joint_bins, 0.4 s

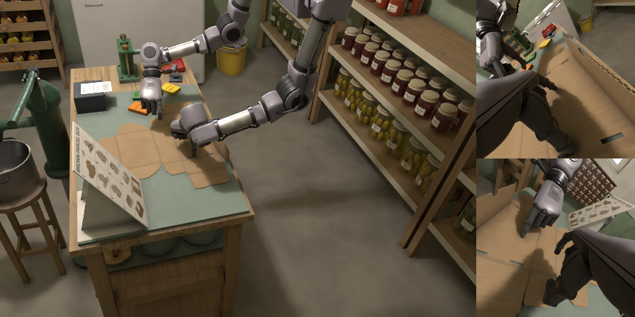R joints 13 7 61 -128 74 86, 459 -116 864, 1 10 -99, 20 97 10, 33, tips 15 14 111, 24 80 112, 5 43 74, -11 40 66, -27 37 59. L joints 1 -5 71 -145 70 86, 378 24 825, 1 -2 -100, -14 99 -2, 72, tips 15 14 122, 26 -103 125, 5 -43 75, -11 -40 66, -27 -38 60. Torso joints 620. Base. Camera 589 1114 1726, -26 -71 -66, -95 30 6

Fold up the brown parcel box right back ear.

130 135 118 137 126 119 89 128 128 128 128 128 128 128 128 128 128 128 128 128 128 128 128 128 128 128 128 128 152 128 128 128 128 128 128 128 128 128 128 128 128 128 128 128 128 128 128 128
